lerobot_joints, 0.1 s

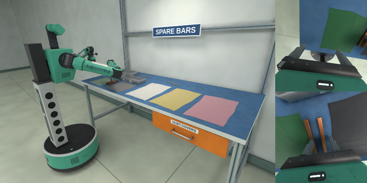R joints 64 42 -72 109 72 -96 66, 538 -183 834, 0 0 -100, -5 -100 0, 54. L joints 70 33 -59 118 84 -115 79, 484 128 977, 0 0 -100, 0 -100 0, 110. Torso joints 581. Base. Camera -477 -1567 1332, 67 65 -36, 68 -73 -5
{"right_j1.pos": 63.9, "right_j2.pos": 42.0, "right_j3.pos": -71.7, "right_j4.pos": 109.2, "right_j5.pos": 71.9, "right_j6.pos": -96.2, "right_j7.pos": 65.9, "right_grip.pos": 49, "left_j1.pos": 69.9, "left_j2.pos": 33.1, "left_j3.pos": -58.6, "left_j4.pos": 118.3, "left_j5.pos": 83.7, "left_j6.pos": -115.3, "left_j7.pos": 79.1, "left_grip.pos": 100, "t1.pos": 580.5, "forward.pos": 0.0, "left.pos": 0.0, "turn_left.pos": 0.0}

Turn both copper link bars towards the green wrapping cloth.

{"right_j1.pos": 64.1, "right_j2.pos": 40.9, "right_j3.pos": -71.7, "right_j4.pos": 108.9, "right_j5.pos": 71.9, "right_j6.pos": -96.5, "right_j7.pos": 66.6, "right_grip.pos": 49, "left_j1.pos": 69.9, "left_j2.pos": 33.1, "left_j3.pos": -58.6, "left_j4.pos": 118.3, "left_j5.pos": 83.7, "left_j6.pos": -115.3, "left_j7.pos": 79.1, "left_grip.pos": 100, "t1.pos": 580.5, "forward.pos": -0.1, "left.pos": 0.1, "turn_left.pos": 0.0}
